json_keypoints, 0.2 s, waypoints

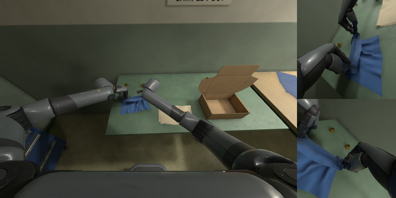R 645 17 84, 2 1 -100, 97 23 2, 0, tips 14 41 124, 24 49 125, 6 49 125, -13 47 121. L 605 182 88, 0 0 -100, -76 65 0, 0, tips 15 -40 124, 24 -54 126, 6 -51 125, -13 -48 121. Base. Head 0 52. Camera 125 0 683, 61 0 -79, 0 -100 0
{"right": {"points": [643.4, 15.1, 204.4, 635.7, 14.3, 84.2, 655.2, 18.8, 84.6], "thumb": [13.6, 41.0, 123.6], "index": [23.7, 49.4, 124.6], "middle": [5.6, 48.6, 124.8], "ring": [-12.6, 47.3, 120.8]}, "left": {"points": [604.4, 182.1, 207.8, 597.2, 188.8, 87.8, 612.4, 175.8, 87.8], "thumb": [15.1, -39.9, 123.7], "index": [24.0, -53.5, 125.8], "middle": [5.6, -51.3, 125.1], "ring": [-12.6, -47.5, 120.8]}, "base": [0.0, 0.0, 0.000], "head": [0.001, 0.909]}

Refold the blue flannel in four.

{"right": {"points": [613.3, 20.1, 184.4, 605.8, 19.1, 64.2, 625.2, 23.9, 64.6], "thumb": [21.9, 75.8, 105.7], "index": [21.7, 27.4, 113.9], "middle": [5.6, 38.5, 118.9], "ring": [-12.3, 48.9, 120.5]}, "left": {"points": [575.2, 182.1, 182.8, 567.5, 189.2, 62.8, 582.0, 175.4, 62.8], "thumb": [21.8, -74.7, 105.5], "index": [21.9, -28.0, 113.3], "middle": [5.6, -41.5, 119.1], "ring": [-12.2, -48.6, 120.9]}}
